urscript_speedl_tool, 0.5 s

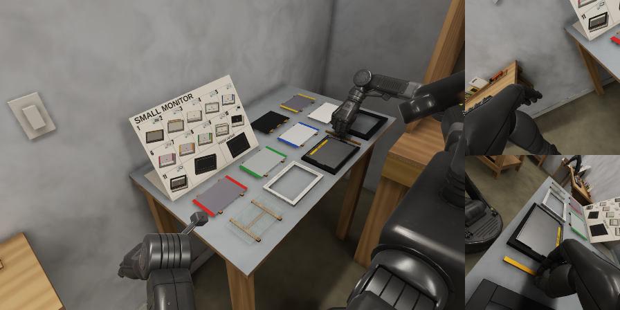R 402 690 969, -3 100 -2, -76 -3 -65, 0, tips 15 37 124, 16 57 125, 6 44 74, -10 41 66, -21 39 59. L -212 603 341, 0 100 0, 82 0 -58, 96, tips 15 12 123, 21 -106 124, 4 -106 125, -13 -107 122, -28 -104 102. Base. Camera 706, -4 62 79, 100 7 0

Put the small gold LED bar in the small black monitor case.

speedl(in_tool([-0.011, -0.009, 0.001, 0.00, 0.00, 0.02]), a=5) # right
rq_move(255) # right
set_thumb([0.000, 0.000, 0.000]) # right
set_index([-0.002, 0.000, 0.002]) # right
set_middle([0.000, 0.000, 0.000]) # right
set_ring([0.000, 0.000, 0.000]) # right
set_little([0.000, 0.000, 0.000]) # right
speedl(in_tool([0.000, 0.000, 0.000, 0.00, 0.00, 0.00]), a=5) # left
rq_move(0) # left
set_thumb([0.000, 0.000, 0.000]) # left
set_index([0.000, 0.000, 0.000]) # left
set_middle([0.000, 0.000, 0.000]) # left
set_ring([0.000, 0.000, 0.000]) # left
set_little([0.000, 0.000, 0.000]) # left
set_base([0.000, 0.000, 0.000])
